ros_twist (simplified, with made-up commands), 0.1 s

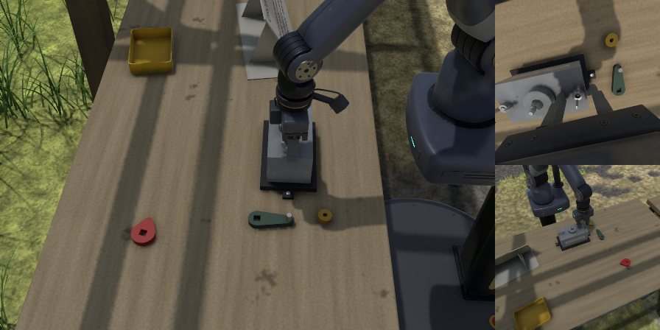R 439 162 109, 1 0 -100, -8 100 0, 47. Base. Camera 471 964 958, 5 -66 -75, -100 -6 -1

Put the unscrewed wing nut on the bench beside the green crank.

twist: {linear: {x: 0.000, y: 0.000, z: 0.000}, angular: {x: -0.01, y: 0.00, z: -0.11}}
gripper: {position: 0.008}
cmd_vel: {linear: {x: 0.000, y: 0.000}, angular: {z: 0.00}}
